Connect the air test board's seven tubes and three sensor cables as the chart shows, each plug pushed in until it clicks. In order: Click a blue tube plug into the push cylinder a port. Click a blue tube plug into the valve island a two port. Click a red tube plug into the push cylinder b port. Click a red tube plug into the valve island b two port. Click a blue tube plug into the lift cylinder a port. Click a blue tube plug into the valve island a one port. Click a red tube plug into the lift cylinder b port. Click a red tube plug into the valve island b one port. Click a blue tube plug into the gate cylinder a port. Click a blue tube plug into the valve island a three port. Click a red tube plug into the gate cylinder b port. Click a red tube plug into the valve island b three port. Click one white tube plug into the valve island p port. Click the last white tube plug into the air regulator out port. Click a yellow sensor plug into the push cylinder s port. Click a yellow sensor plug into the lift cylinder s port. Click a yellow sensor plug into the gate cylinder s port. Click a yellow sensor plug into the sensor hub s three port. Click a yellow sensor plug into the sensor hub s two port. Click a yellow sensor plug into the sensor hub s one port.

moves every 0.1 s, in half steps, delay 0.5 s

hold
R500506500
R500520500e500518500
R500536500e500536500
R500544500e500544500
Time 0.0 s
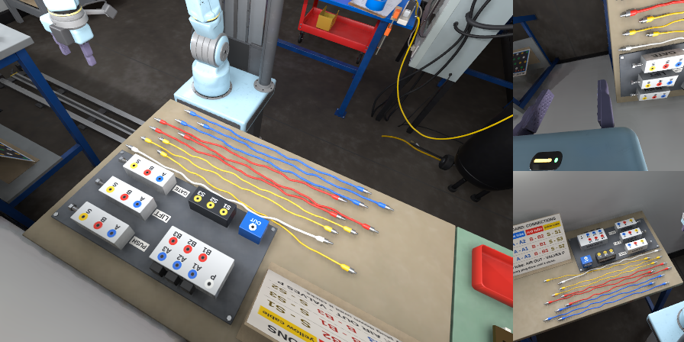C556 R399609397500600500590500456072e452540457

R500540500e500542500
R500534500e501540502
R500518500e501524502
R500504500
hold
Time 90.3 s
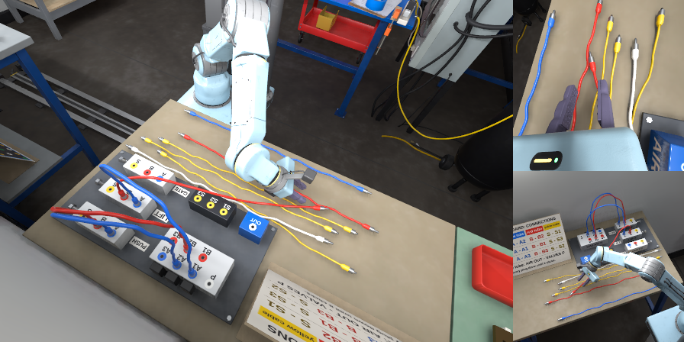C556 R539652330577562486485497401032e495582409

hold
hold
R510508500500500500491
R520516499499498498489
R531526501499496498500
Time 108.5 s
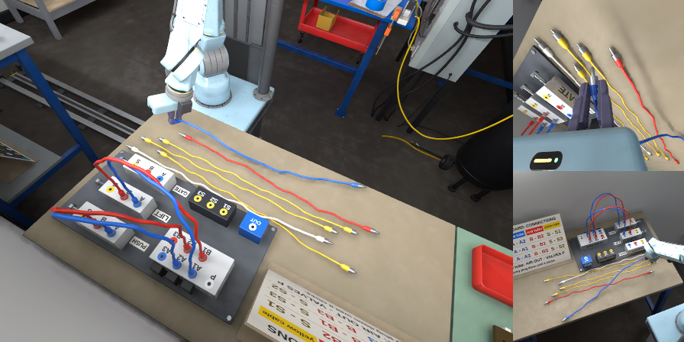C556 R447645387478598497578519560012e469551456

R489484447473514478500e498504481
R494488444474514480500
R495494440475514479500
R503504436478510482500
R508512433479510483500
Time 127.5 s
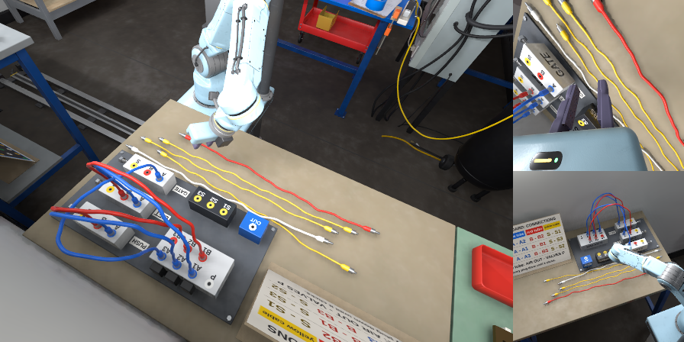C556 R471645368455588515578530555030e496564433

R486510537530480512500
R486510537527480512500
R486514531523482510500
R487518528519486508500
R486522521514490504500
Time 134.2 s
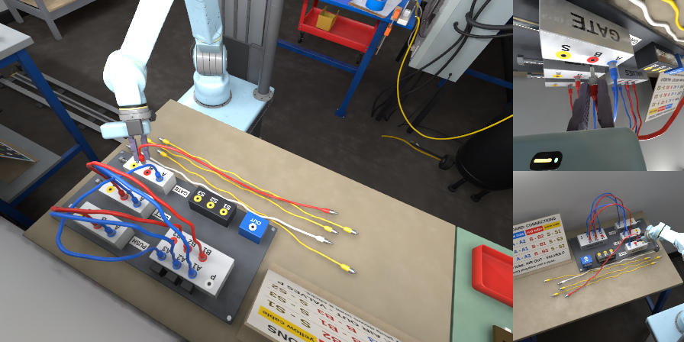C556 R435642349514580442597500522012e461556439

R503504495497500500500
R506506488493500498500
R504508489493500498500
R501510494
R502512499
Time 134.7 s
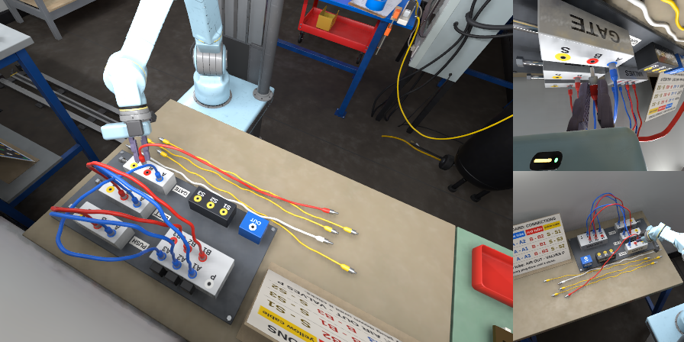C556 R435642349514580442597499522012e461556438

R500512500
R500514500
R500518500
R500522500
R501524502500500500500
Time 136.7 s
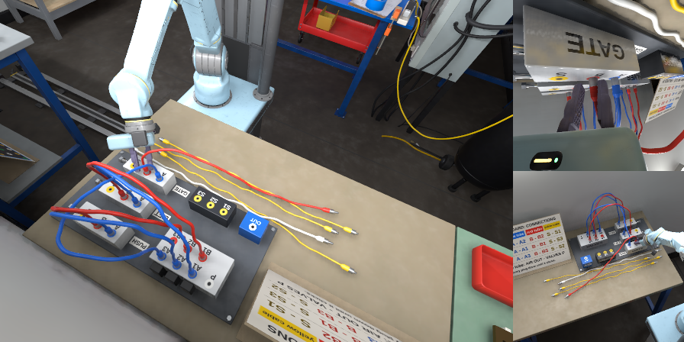C556 R436650347515576437597500522021e458559434

R492472547512514486500
R498476540516518485500
R511484527519522482500
R526492513519522479500
R544498498521522478503
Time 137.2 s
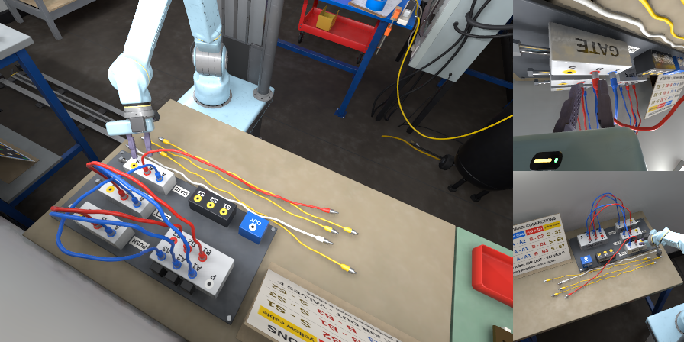C556 R434645356514577438598497519025e459555442

R560504488521524478500
R566510483521524478500
R568508482519524479500
R566508481519522479500
R569508481521522478500e530510471
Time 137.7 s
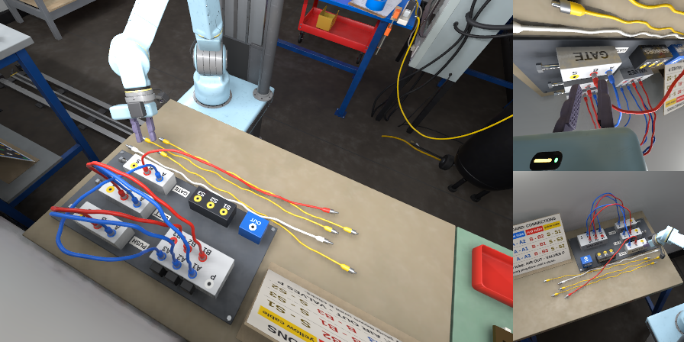C556 R437640364517583448598478498025e460552450

R569508481521524478500e533510471
R571508480518524478500e529512472
R569508481518524478500
R568508482519522479500
R568508482519522479500
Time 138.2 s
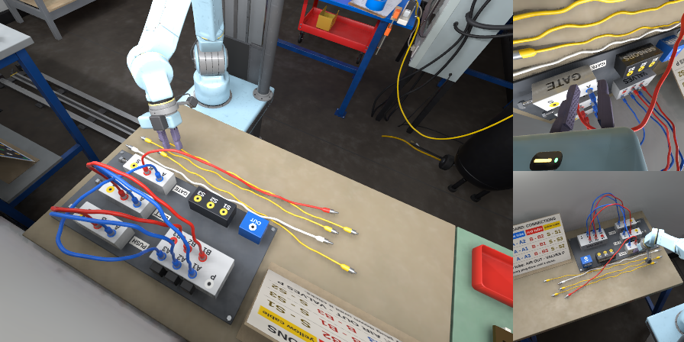C556 R455642359525588460588462472028e466554445

R566508481519522479500
R569506481518524478500
R571508480518524478503
R568506479519522479500
R568506479521522478500
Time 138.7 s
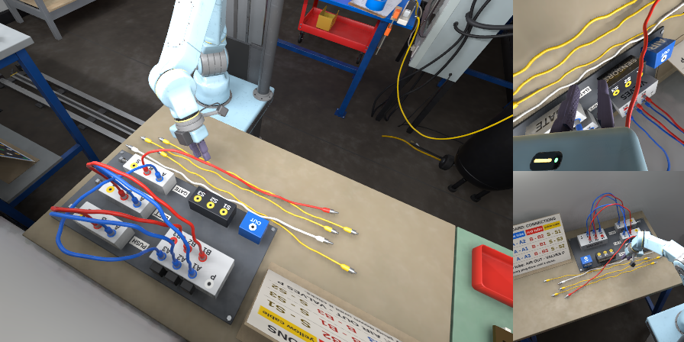C556 R474644353534589469570454445028e474557438

R569506481520524477500
R569506481518524478500e533520477
R569506481519522479500
R568508479519522479500
R567506478519524479500
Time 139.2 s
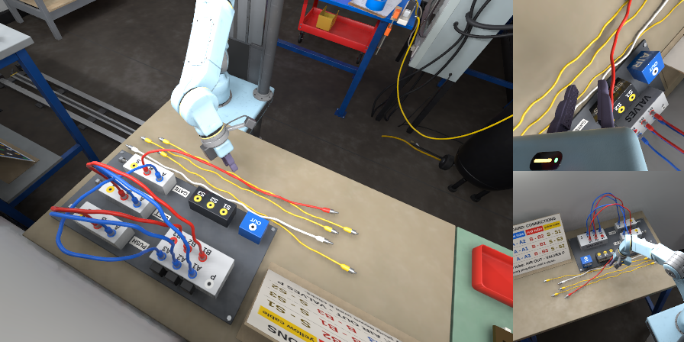C556 R493646347546586477545455423031e481562430

R568506479519524479500
R569506481518522478500
R568506479518522478500
R568506479519524479500
R566506481519524479500
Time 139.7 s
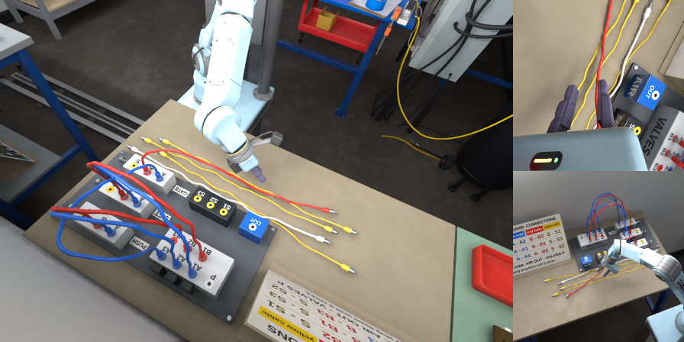C556 R512648341558579480517464408031e489567423

R565504479517522479500e533526487
R565506479517522479500
R561512480516520482500
R550516483512516486500
R538520487508510491500
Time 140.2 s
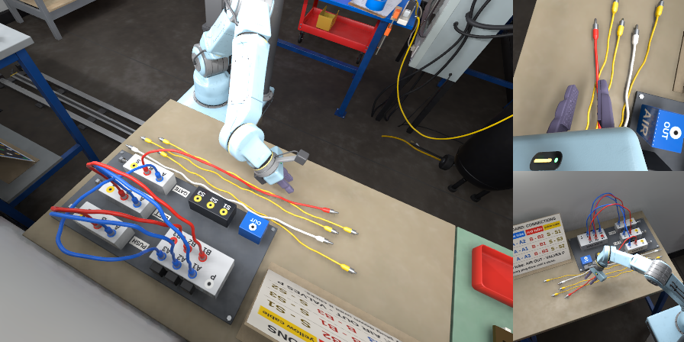C556 R529649336568571480492479402031e496574418

R527518492503506495500
R513516494
R509510498
R504506499
hold
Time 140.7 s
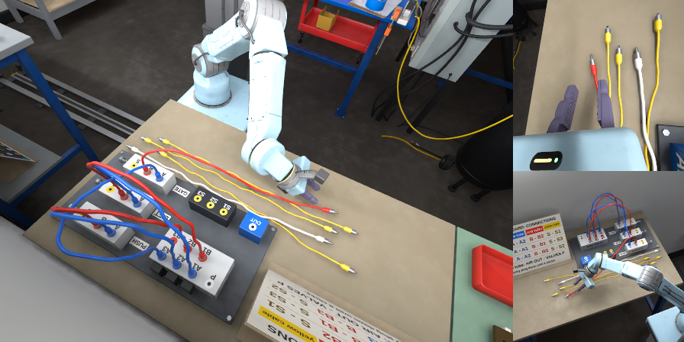C556 R547653330575561476471498404031e504581414

R498500501502500499500
hold
hold
R509506498498498501493
R518516496498494501489
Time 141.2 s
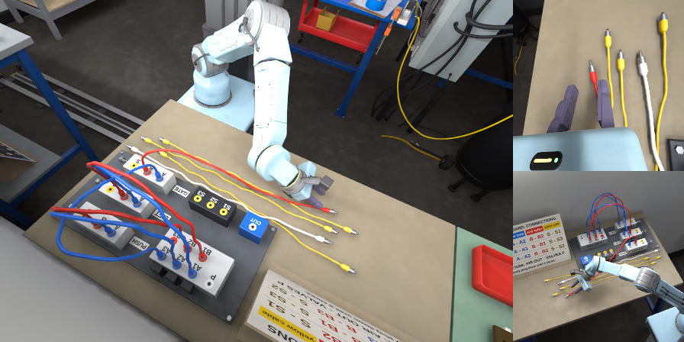C556 R550656329576560475469500405031e507584412

R529526495500490500500
R532530495500490500500
R527532496500494500500
R520530497500496500500
R510522497
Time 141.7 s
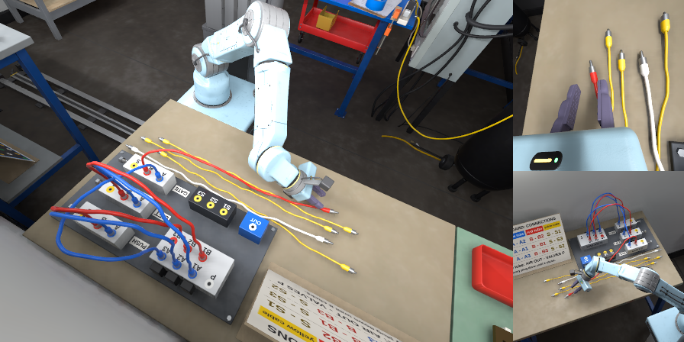C556 R552657329576560476470500405023e507585412

R504514499
hold
hold
R501504502500500500487
hold
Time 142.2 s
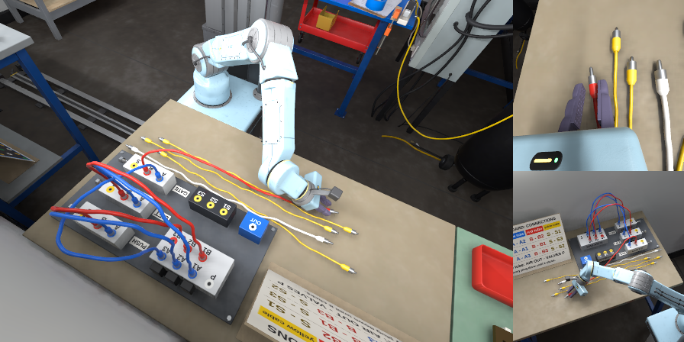C556 R559665328577560481477500403020e510592407

hold
hold
R500504497
hold
hold
hold
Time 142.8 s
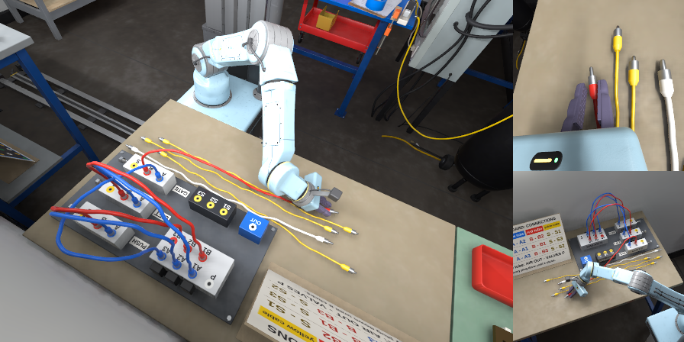C556 R559665328578560482477500403013e510593407

R499498498500500503500
R497490500498500504500
R494474499497496505500
R487458500496494511500e502484516
R476452499495490519500
R469448499493486523500
R452452495491484527500
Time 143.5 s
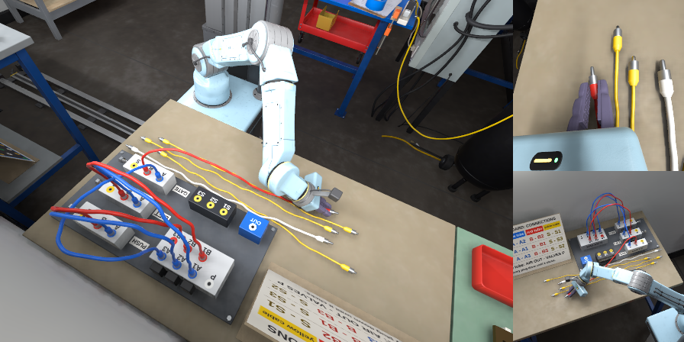C556 R559665328577561481477500403012e510593407

R443460492490484529500
R437464489488484530500
R434470488489484532500
R432474488489482532500
R432476488491482530500
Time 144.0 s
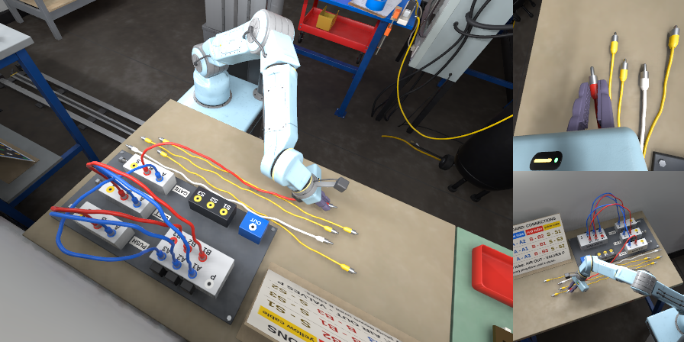C556 R555656328571568484483494402012e509588411

R433476487491484530500
R430478486489484532500
R430480486489484532500
R430482486489482532500
R432484485488482530500
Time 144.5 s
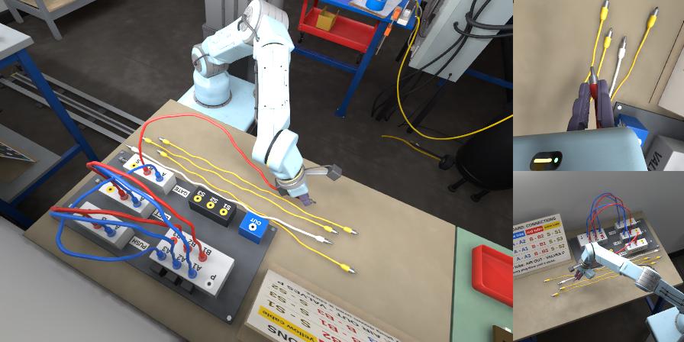C556 R536645325550586486505481402012e505584412

R430486486488484530500
R430488486489484532500
R433488487489484532500e504500502
R432490485489484532500
R433492487489484532500
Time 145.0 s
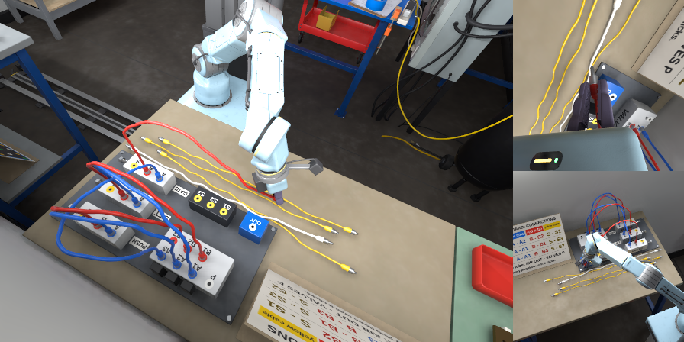C556 R517639322525595483527477407012e502582411

R432494485490484529500
R432496485490484529500
R432500485489484532500
R431500484489484532500
R434504478488484530500
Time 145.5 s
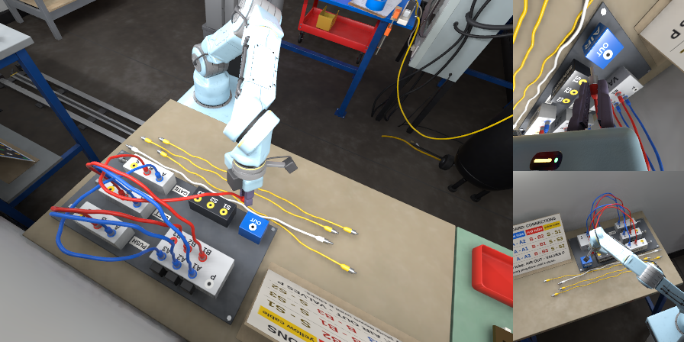C556 R498636318500597476549479415012e501581412

R435510470490484529500
R442516462490486526500
R447520455492488522500
R460522460492490516500
R471522467494494512500
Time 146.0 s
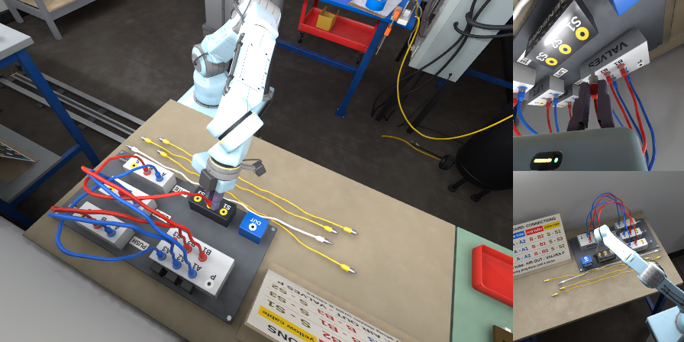C556 R480635314479592466565487425012e500580413

R485514481
R494510492500498503500
R499506498
R502504499
R500502500
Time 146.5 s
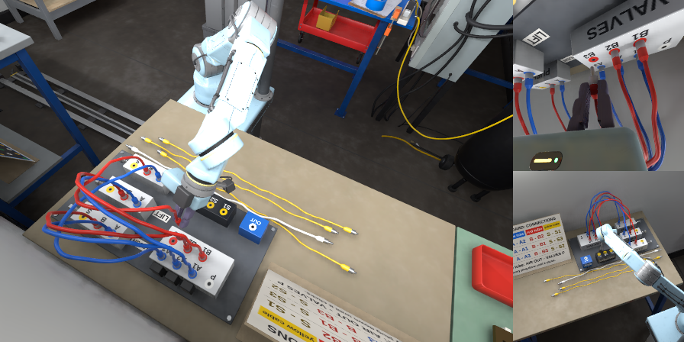C556 R463639304463581454577499436012e498585407

hold
hold
hold
hold
R496504495
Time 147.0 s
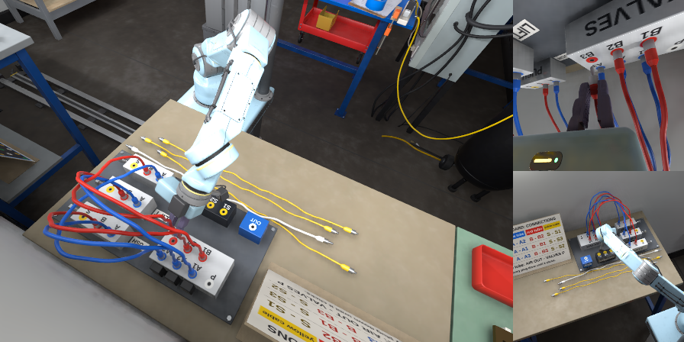C556 R461642301461579453578501437012e498588404

R493506491
R491510492
R495510497
R499510498
R500514500
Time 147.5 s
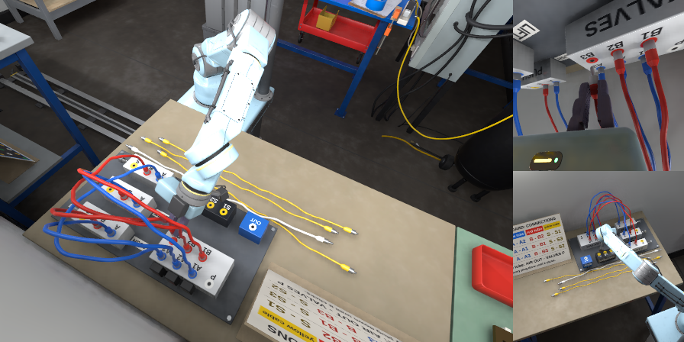C556 R461642301461579453578501437012e498588404

R500516500
R500518500
R500520500
R500524500
R500524500
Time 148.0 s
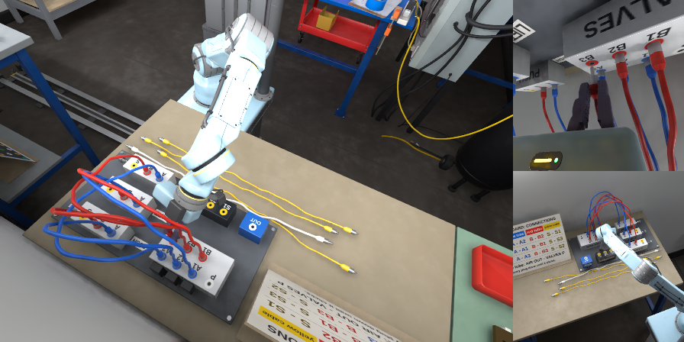C556 R460644300461579453578501437012e497589402

R500526500
R500522500502502499500
hold
hold
R500508500502500499514
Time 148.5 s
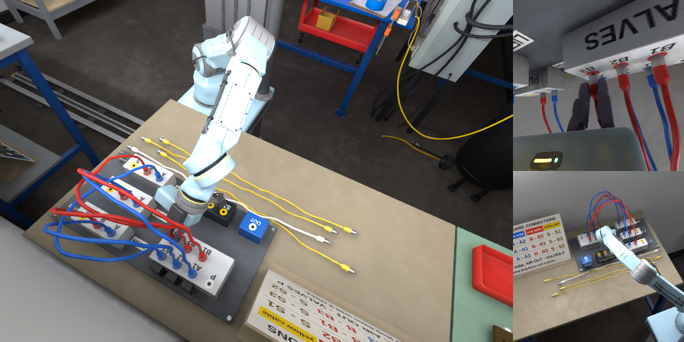C556 R460648300461579452578501438012e498590402

R501502502500500500509
R501500502
hold
hold
hold
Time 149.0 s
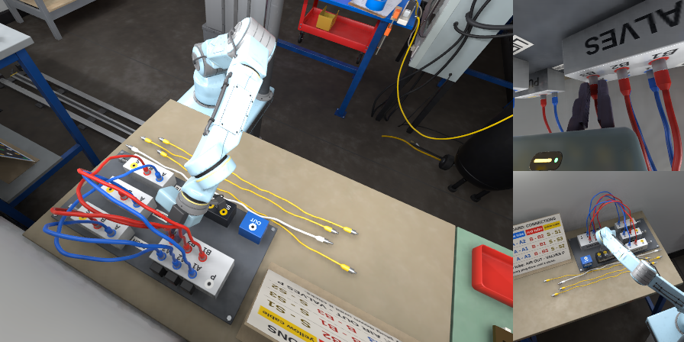C556 R460649300461578452578500437012e498591402

R504496502
R508494507499500498503
R515488516
R523482525502502499500
R531474536502504496500
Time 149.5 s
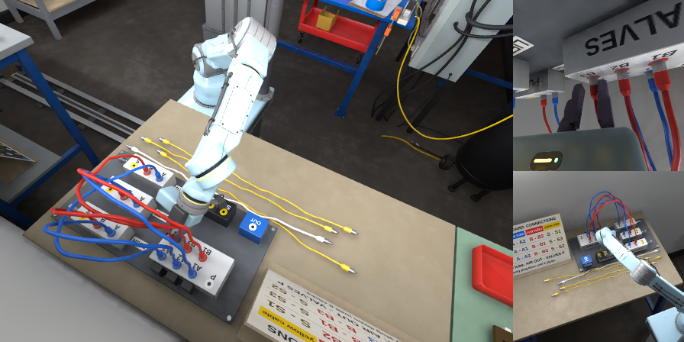C556 R460649300461578452578500437021e499591402

R536468545503506490500
R538468554505510483500e515464544
R540472563507514479503
R542476572508514478503
R543480580508514478500
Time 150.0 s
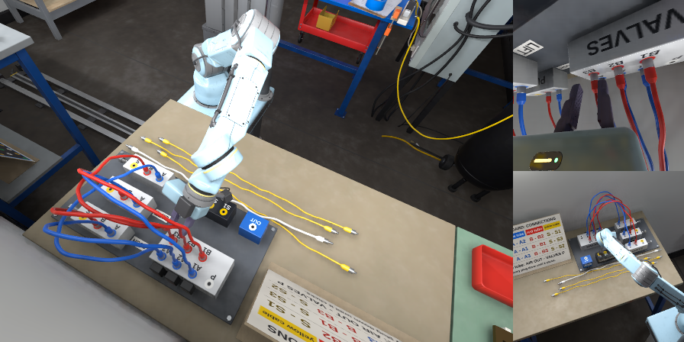C556 R464646304461579452577499437024e501588405

R547490578507514479500
R550496573508514481500
R548500551508514478500
R549504530509516475500
R549510504509518473500
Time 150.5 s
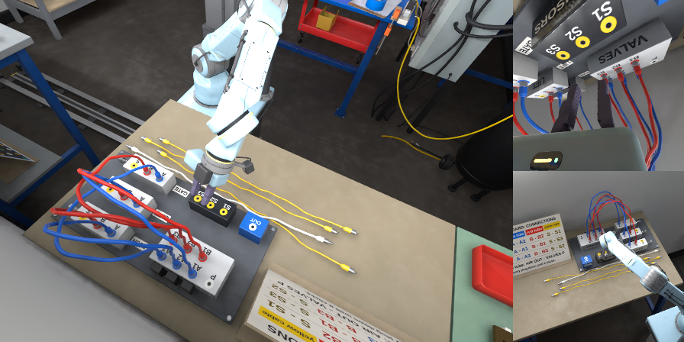C556 R475638321471587459569490428027e504577419

R550514486510518471500
R548516477510518471500
R550516476509518470503
R550514476509520470503
R550514476509520470500
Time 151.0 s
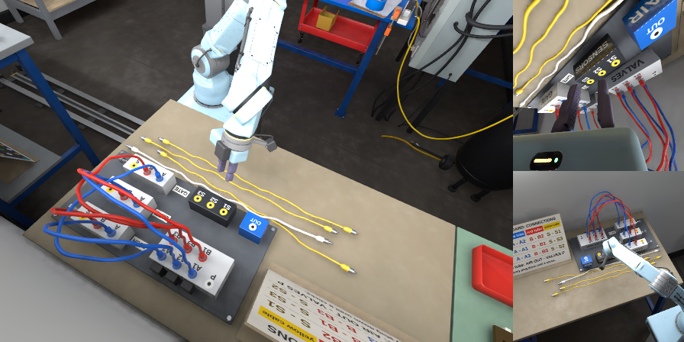C556 R489638335485594468555481418027e505570430

R550514476509518470500
R548514474509518470500
R548512474509518470500e499528467
R550514473509520470500e501530469
R548514474509520470500e499528470
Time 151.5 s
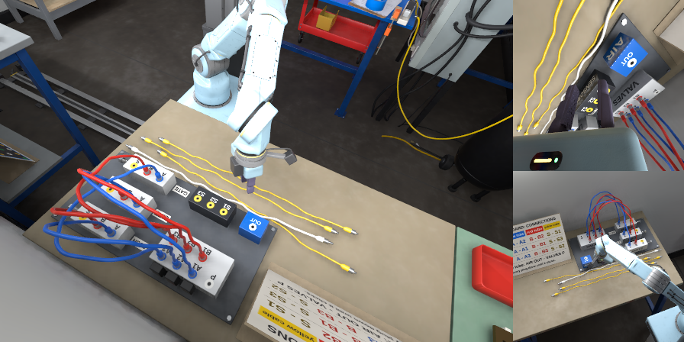C556 R503641329506597477533477408030e504575421

R548512474508518468500
R548512474508518468500
R548512474509520470503
R547512473508520471500
R548510474508518471500
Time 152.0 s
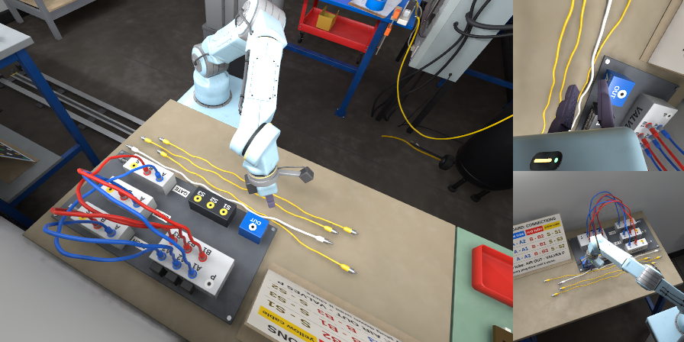C556 R516645322530594482508479403030e504583412

R547510473508518471500
R546514474509518473500
R544516478507516477500
R536520481505512481500
R529520485502508486500
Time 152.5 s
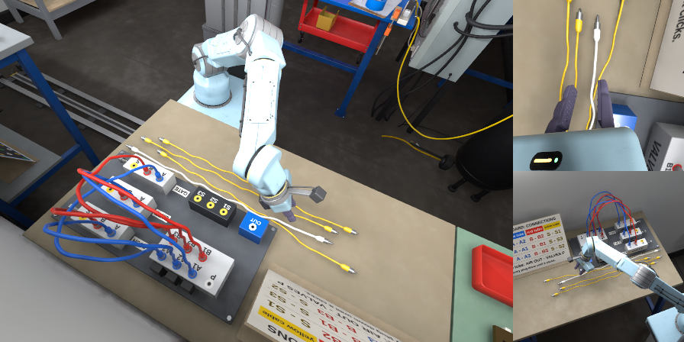C556 R530648315552583482485488402033e503590405

R521522488501506492500
R513516494
R506512498
hold
hold
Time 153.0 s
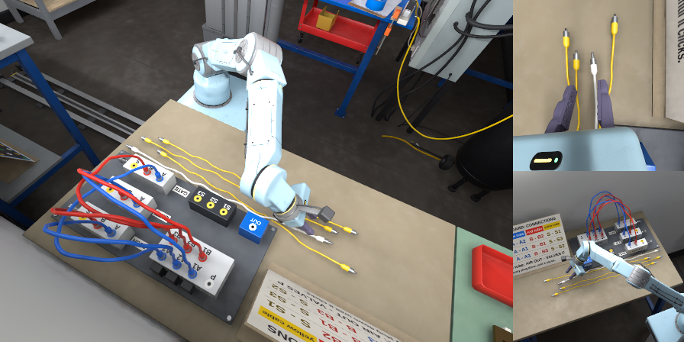C556 R541653308567571479470499405033e503597399

hold
R507506499500500500490
R517516499500502500487
R526526497500504500500
R529532498500506500500
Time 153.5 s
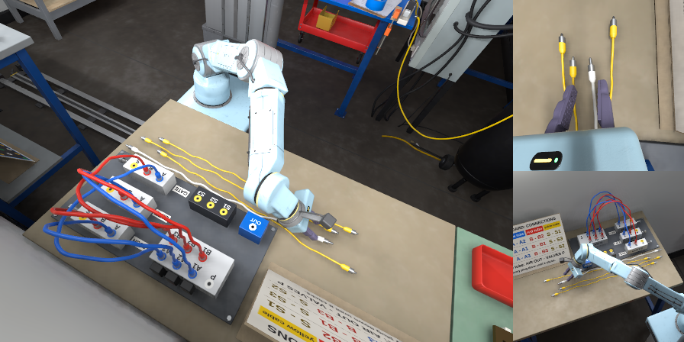C556 R544656307568570477468500405033e504601398

R523532497
R516528498e516520498
R508522497
R504514499
R500506500
hold
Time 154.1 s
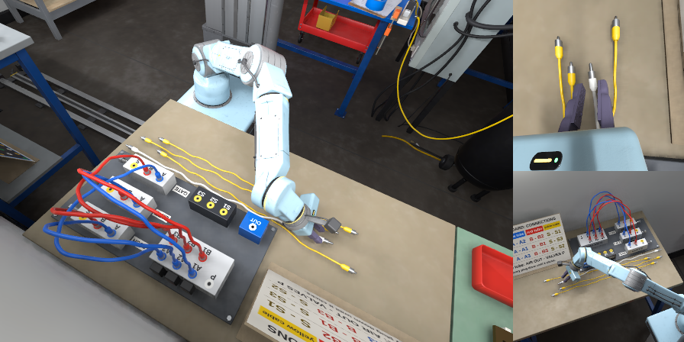C556 R549661306567570476466500406020e507604397

hold
R500506500500502500490
R500506500500502500490
R500506500498500501490
R500506500500500503493
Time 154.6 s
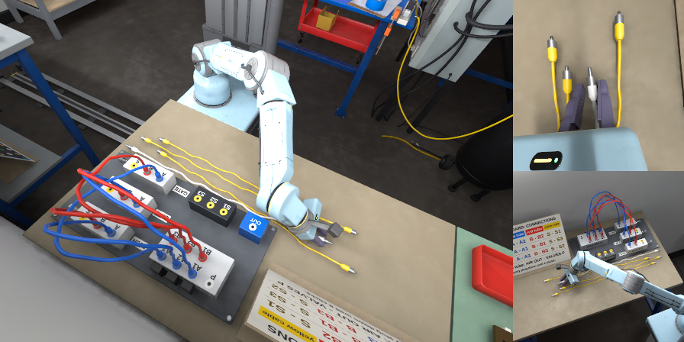C556 R551665306568569475465500406020e510607397

R500506497501500502500
hold
hold
hold
R499498498
R497490500500498503500
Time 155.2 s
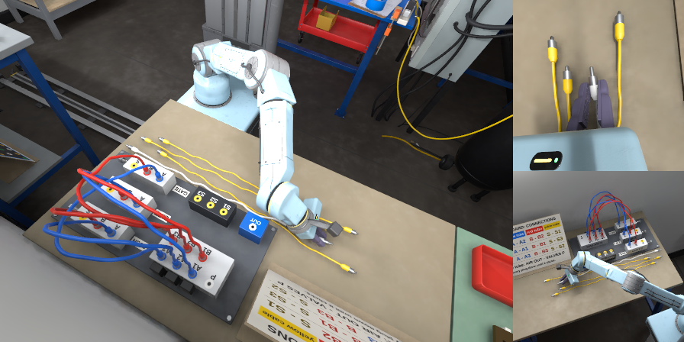C556 R551665306567569474465500407012e510606397

R494472502498496507500
R490456503494492512500
R483448501492488519500
R475448497491484525500
R465454495491480527500
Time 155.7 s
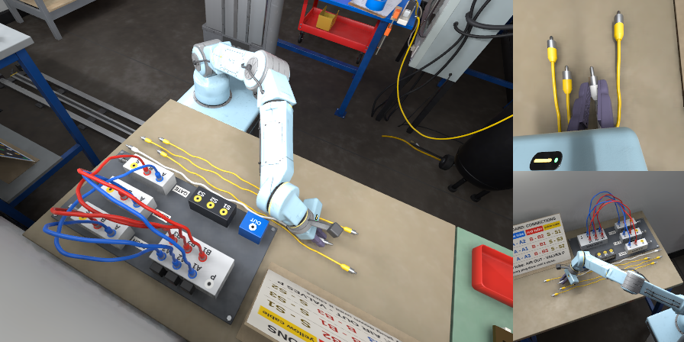C556 R551665306567570475465500406012e510607397

R458460492491480530500
R457468491491480530500
R456470489489480532500
R454474488488480530500
R456476486488480530500
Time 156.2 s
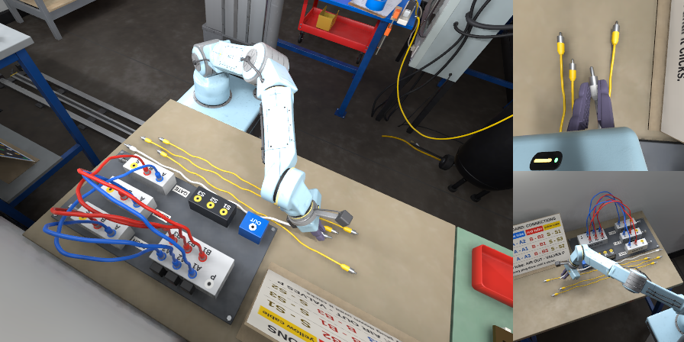C556 R546653306557579477477489403012e508603398

R456478486491480530500
R454480488491480530500
R454480488488480530500
R454482488488480530500
R454486488489480532500
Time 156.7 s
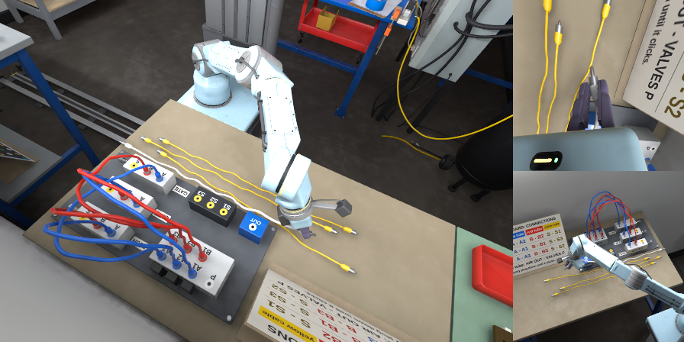C556 R534644303537590478501476403012e504604396

R453486486489480532500
R456486486489480532500
R453488486489480532500
R454490488488480530500
R456492486490480529500
